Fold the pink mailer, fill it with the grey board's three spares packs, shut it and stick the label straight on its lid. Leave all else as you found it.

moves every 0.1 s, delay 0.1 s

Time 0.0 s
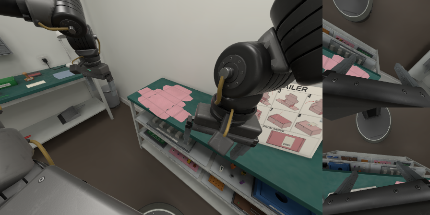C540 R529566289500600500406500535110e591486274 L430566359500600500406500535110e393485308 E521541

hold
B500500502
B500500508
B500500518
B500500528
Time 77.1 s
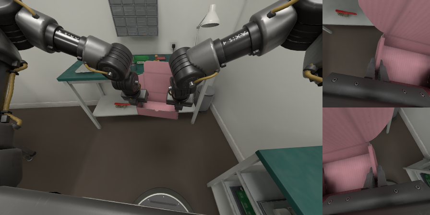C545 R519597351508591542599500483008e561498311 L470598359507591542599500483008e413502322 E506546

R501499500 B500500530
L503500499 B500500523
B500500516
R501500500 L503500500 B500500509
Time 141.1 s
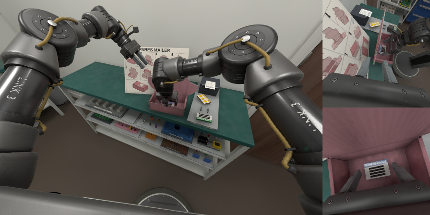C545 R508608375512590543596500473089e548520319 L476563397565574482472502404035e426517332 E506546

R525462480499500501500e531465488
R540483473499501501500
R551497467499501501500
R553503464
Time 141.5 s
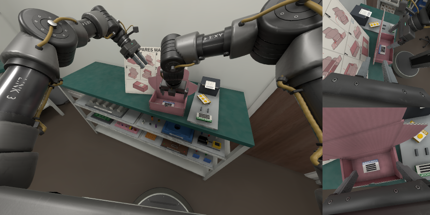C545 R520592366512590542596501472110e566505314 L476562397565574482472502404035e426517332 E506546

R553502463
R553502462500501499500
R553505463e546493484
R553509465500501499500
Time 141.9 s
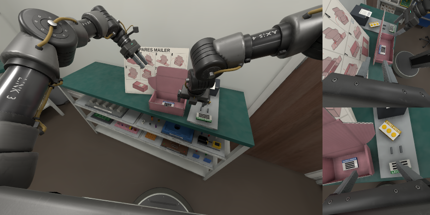C545 R541593351512590543596501472110e587502309 L476562397565574482472502404035e426517332 E506546

R541510473500501499500
R521506485
hold
R499500500
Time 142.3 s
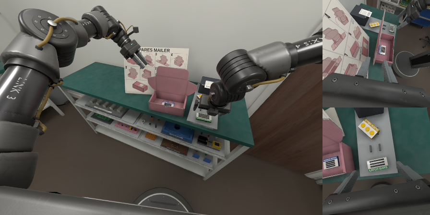C545 R554596342513589543596501471110e596502305 L476563397565574482472502404035e425517332 E506546

hold
hold
hold
R501500500
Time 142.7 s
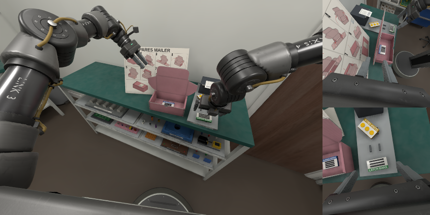C545 R555596342513589543596500471110e596502305 L476563397565574482472502404035e426517332 E506546

hold
hold
hold
R501517504500500500496
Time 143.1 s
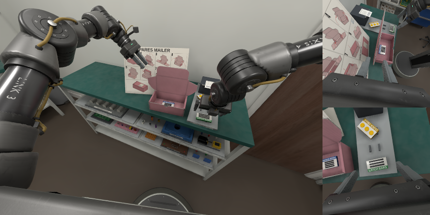C545 R555596342513589543596500471110e596502305 L476563397565574482472502404035e425517332 E506546

R502533508
R503538510
R502529508
R501517504
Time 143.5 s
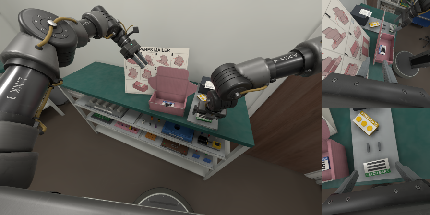C545 R556609345513590542596500471106e596513311 L476563397565574482472502404035e425517332 E506546

R500507500
R500502499
hold
hold
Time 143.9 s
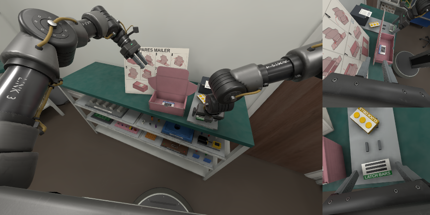C545 R556611346513589543596500471106e596515312 L476563397565574482472502404035e426517332 E506546

R500499500500501500468
R500499500
R500500500500500500500
R500500500
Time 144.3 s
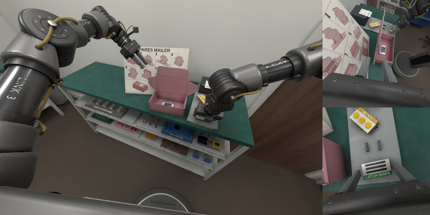C545 R556611346514589543595500470084e596515312 L476563397565574482472502404035e426517332 E506546

hold
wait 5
R499500500
hold
hold
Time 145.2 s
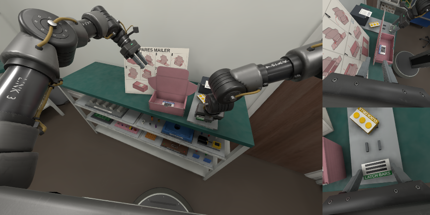C545 R556611346514589543595500470079e596515312 L476563397565574482472502404035e426517332 E506546

hold
R499485497e498486494
R496471495e497474488
R483461499499498500500
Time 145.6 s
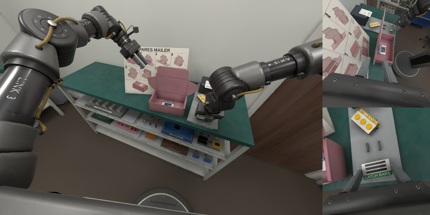C545 R555607345513589543595500470079e595513311 L476563397565574482472502404035e425517332 E506546

R470462507497497501500
R458468518496497502500
R452477526496497502500
R449485530497498502500
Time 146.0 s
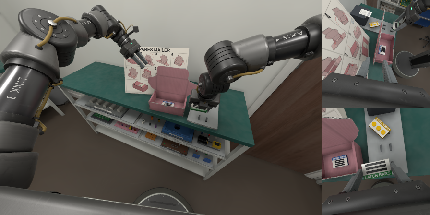C545 R542593350510591539596500474079e589502308 L476562397565574483472502404035e426517332 E506546

R450490532498499502500e454501511
R450495535500500501500e448505511
R452501538503501500500e444511510
R454510539505502498500e441519509
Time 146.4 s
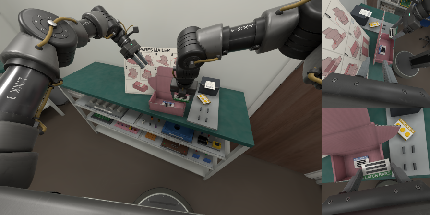C545 R522590363509593537597501475079e570503313 L476563397565574482472502404035e425517332 E506546

R459515536506501497500e442522507
R474511524505501497500
R491504509
R501500501502500500500
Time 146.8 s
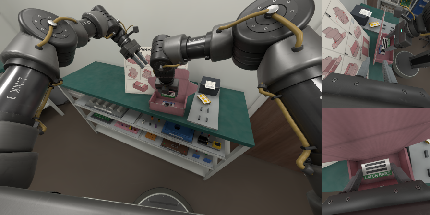C545 R508594375513590542596499473079e549510315 L476563397565574482472502404035e426517332 E506546

hold
R501500500
R500503501
R501518501
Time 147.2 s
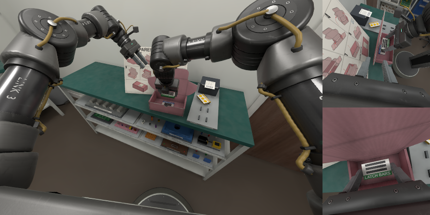C545 R508594375512589543596500473079e548510315 L476562397565574482472502404035e426517332 E506546

R502534501
R502539501
R501533501
R500524500
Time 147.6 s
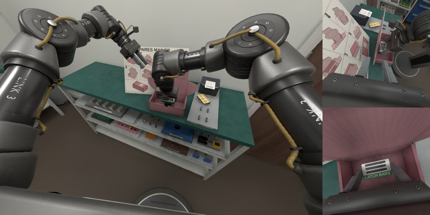C545 R508607375512590543596500473079e548518318 L476563397565574482472502404035e425517332 E506546

R500517499
R500508499
hold
R500500500
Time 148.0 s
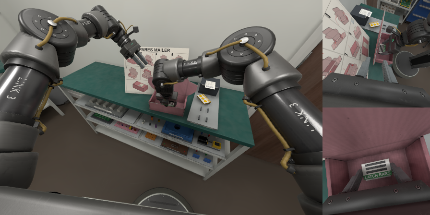C545 R508613375512589543596500473079e547523320 L476562397565574482472502404035e426517332 E506546

hold
R500500500500500500516
hold
hold
hold
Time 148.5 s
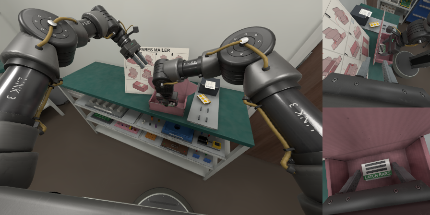C545 R508613375512589543596500473095e548523320 L476562397565574482472502404035e426517332 E506546

R500495499
R500474498
R501451496500499500483
R510443491500494498500
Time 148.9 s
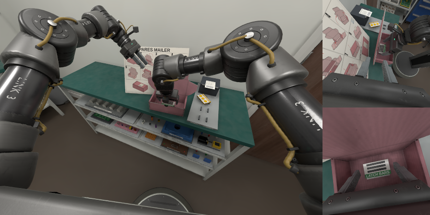C545 R508606375512589543596500473095e548520319 L476563397565574482472502404035e426517332 E506546

R523450486499488496500e529457484
R541467484499484495500
R554482484498483495500
R561494486497484497500
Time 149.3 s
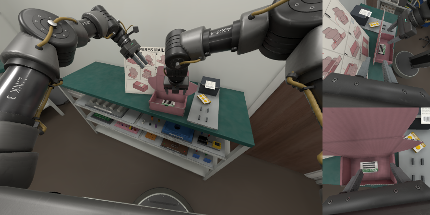C545 R520588370510589545599494490078e560504313 L476562397565574482472502404035e426517332 E506546

R563499489497486499500
R564503495497487501500e571501483
R563504501497488502500
R560506511497489503500
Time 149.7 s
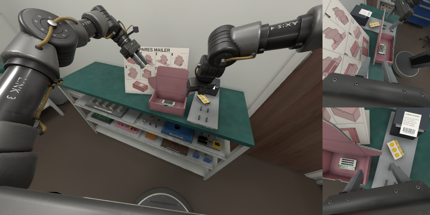C545 R545588366502590543599493511078e588501308 L476562397565574482472502404035e426517332 E506546

R555510521498490504500
R541516535501490504500
R523519543503491504500
R509514532503494502500
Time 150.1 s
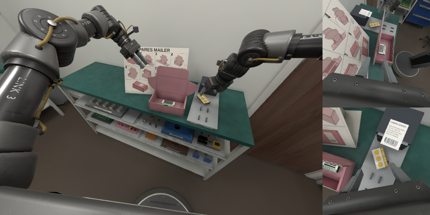C545 R565593377490591541597499525078e608509303 L476562397565574483472502404035e425517332 E506546

hold
hold
hold
R500500500
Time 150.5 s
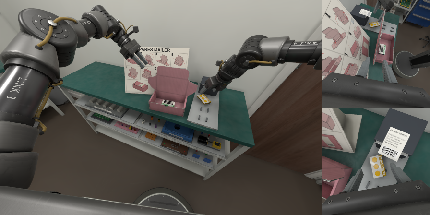C545 R566595383488590542596499529078e609514305 L476562397565574482472502404035e426517332 E506546

hold
R499510501500500500497
R499526501500499500497e500513506
R500537503500498500500e499519509
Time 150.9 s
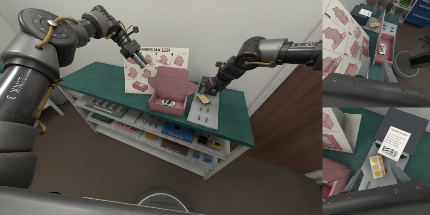C545 R566598383488590542596499529076e609515305 L476562397565574482472502404035e426517332 E506546

R499535505
R499524505
R499512502
R500504500
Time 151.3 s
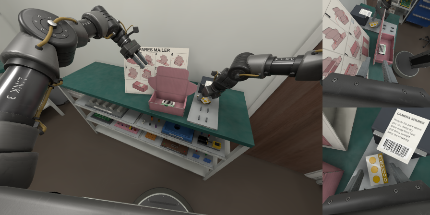C545 R566611384487590542595499530075e608522309 L476563397565574482472502404035e425517332 E506546

hold
R500500500
R500500500500500500469
hold
hold
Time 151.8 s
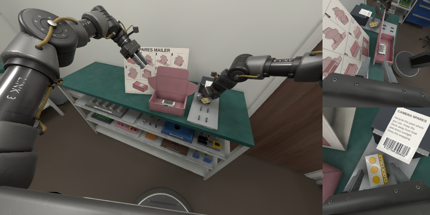C545 R566611384487590542595499530075e608523309 L476563397565574482472502404035e426517332 E506546

hold
hold
hold
hold
R500500500500500500495
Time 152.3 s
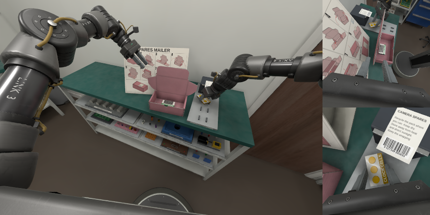C545 R566611385487590542595499530048e608523309 L476563397565574482472502404035e426517332 E506546

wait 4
R501483494
R502469485500501500500
R500469464499506501500
R494481444496511502500e516477479
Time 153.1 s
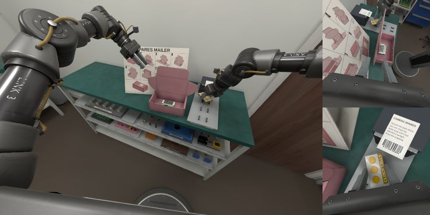C545 R566602378488590542596500527048e612517304 L476563397565574482472502404035e426517332 E506546

R481485439494513502500e503476486
R466484445493514502500e484473496
R450483463493514501500e460473510
R438482481494514500500
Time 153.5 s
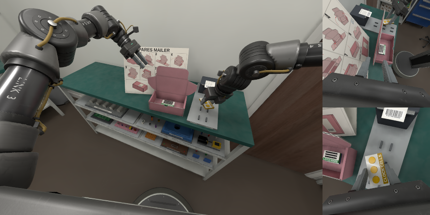C545 R554596356493592537600504508048e607506302 L476562397565574482472502404035e425517332 E506546

R433483500496513499500
R433487513498513498500
R436493525500512498500
R439499533503512497500e418505515
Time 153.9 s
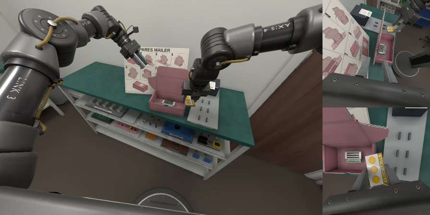C545 R530590359501594534600502491048e585502309 L476563397565574482472502404035e426517332 E506546

R445508540507513497500
R453514541510513496500
R471513528508508498500
hold
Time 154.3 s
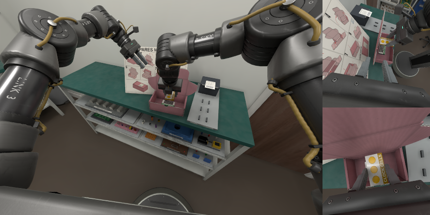C545 R509595374512590541596499473048e548510315 L476563397565574482472502404035e426517332 E506546

R501500502502500500500
R503499500
hold
hold
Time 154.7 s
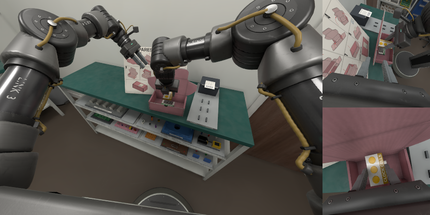C545 R508595375512589543596500473048e547510315 L476562397565574482472502404035e425517332 E506546

hold
R500516500
R499531501500501500500
R499535501
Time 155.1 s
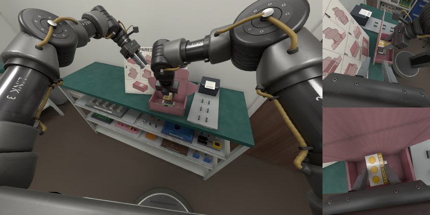C545 R508601375513590543596499473048e547514317 L476562397565574483472502404035e425517332 E506546

R499527502
R500518500
R500513499
R500508499
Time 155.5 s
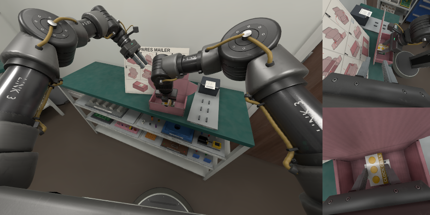C545 R508609376513590543596499472048e546519318 L476563397565574482472502404035e426517332 E506546

hold
R500500500
hold
hold
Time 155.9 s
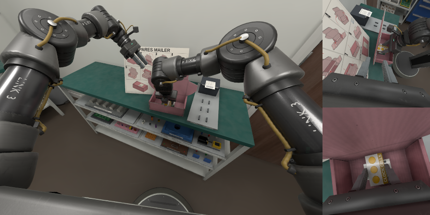C545 R508611376513590543596499472048e546521319 L476563397565574482472502404035e426517332 E506546

hold
R500500500500500500516 L514516497500500500505
R500496500 L527533494
R500477499 L535542492
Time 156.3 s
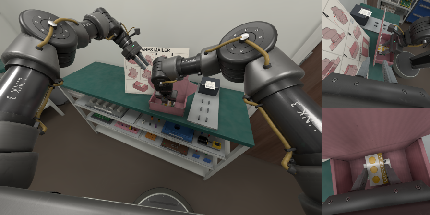C545 R508610376513590543596499472057e546521319 L479567396565574482472502404035e426517332 E506546

R500457497500499500460e504469489 L533538493
R500449495499491500460e512462486 L528531492
R501452494498482499460 L520522493500499500460
R503460495498473499460 L511511496
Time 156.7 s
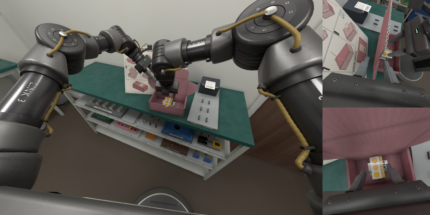C545 R508594374509590543598499480050e548510315 L492581394565574482472501404040e428523335 E506546

R505467495498467499460 L504505499500500500500
R505473495498464498472
R505475495499463498500 L500500500
R504477496501464499500 L500499499501500500500
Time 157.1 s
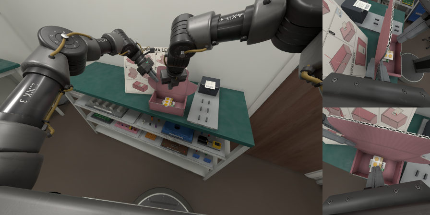C545 R509581372492591541596496527000e562500311 L493583393565574482472501404004e428525335 E506546

R504478497502464500500e534489490 L500500499502500499500
R505480499503464501500e531492491 L500501499502500499500
R504481500505463501500 L499501499502500499500
R504481501507464501500
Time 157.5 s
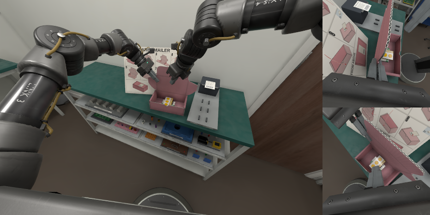C545 R511572371472590535571494570000e575495307 L493584393565574484472504404002e426524335 E506546

R504480503508466502500
R507472509507473502500
R510466517505482501500
R513469530503491501500
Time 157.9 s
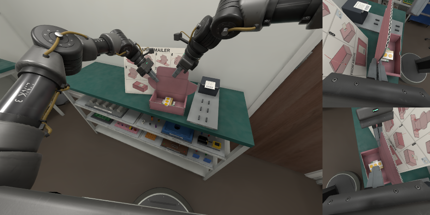C545 R513562374457585529536487593000e584494304 L493584393565574485472505404002e425524335 E506546

R513481539
R508504539500500500500 L500501500500500500500
R501522529
R495524506
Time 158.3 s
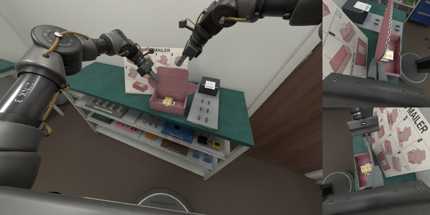C545 R517559389455585527530486594000e578499309 L493584393565574485472505404002e425524335 E506546

R492516484
R491510472
R492513470
R493521475
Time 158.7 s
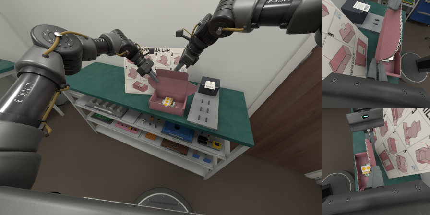C545 R515564383455584529531485594000e581499309 L493584392565574485471506404002e425524335 E506546

R495528481
R498533491e504510505
R500533497
R501523500
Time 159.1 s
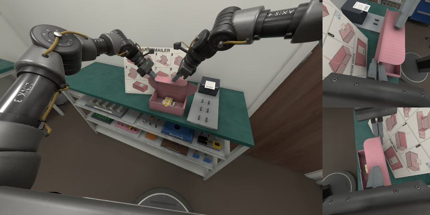C545 R513574377455584529531484594000e586501309 L493584392565574485471506404002e425524335 E506546

hold
hold
hold
hold
R511487497496500497500
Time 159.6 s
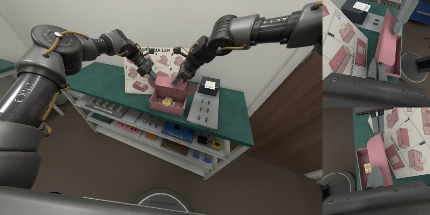C545 R513577377455584529531484594000e586503310 L493584392565574485471505404002e425524335 E506546

R523470494494500494530 L499500501
R537466495493500493500
R545478496493499493500 L499499500500500500518
R551491498494499493500
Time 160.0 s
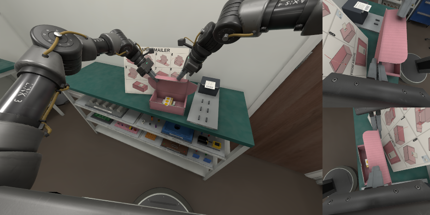C545 R521568375460589524530488595000e586496305 L493583393566574485473505404002e425524335 E506546

R552501500494500493500e509499496 L500500501500500501500
R547514503494500493500e507510505 L492502502502500508500
R537526506494500494500e503517512 L483503505505500515500
R519532507496499496500e500519513 L478504507506500518500
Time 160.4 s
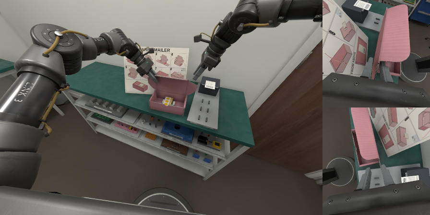C545 R541568375468593516528494596030e590495303 L492584393563577486473504404020e426523334 E506546

R503533505 L477505507505499519500
R493533504500500499500 L476505507505499519500
R491530504 L477503507506499518500
R494519502 L485502504504499512500
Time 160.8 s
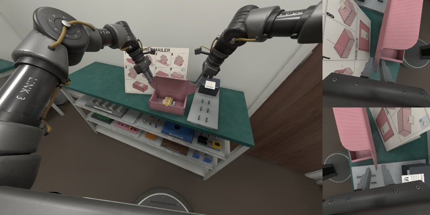C545 R545581377471595512527496596030e590503308 L483586396541591492472504404020e434515332 E506546

hold
hold
R499499500500500500470 L500500500500500500480
hold
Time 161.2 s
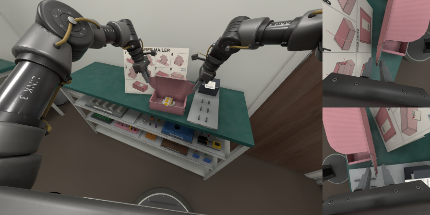C545 R544586378472595512527496596030e590506310 L479586397531595496473505404020e438513331 E506546

hold
hold
hold
hold
